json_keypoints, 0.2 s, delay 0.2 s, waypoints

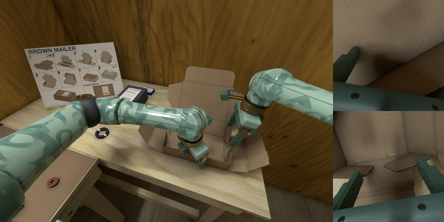R 515 -123 91, -1 14 -99, 100 1 -1, 89. L 431 -1 16, 15 -14 -98, -70 -71 0, 90. Base. Head 16 42. Camera 151 23 481, 71 20 -67, 28 -96 0
{"right": {"points": [516.2, -139.5, 209.7, 460.6, -123.5, 91.3, 569.3, -122.3, 90.3]}, "left": {"points": [413.8, 16.7, 133.7, 393.0, -39.8, 16.3, 469.9, 38.5, 16.3]}, "base": [0.0, 0.0, 0.000], "head": [0.280, 0.741]}

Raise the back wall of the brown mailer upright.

{"right": {"points": [505.7, -140.1, 201.4, 442.7, -125.0, 86.8, 550.4, -123.1, 78.8]}, "left": {"points": [418.6, 18.5, 125.8, 396.0, -39.8, 9.6, 472.4, 38.8, 7.0]}}
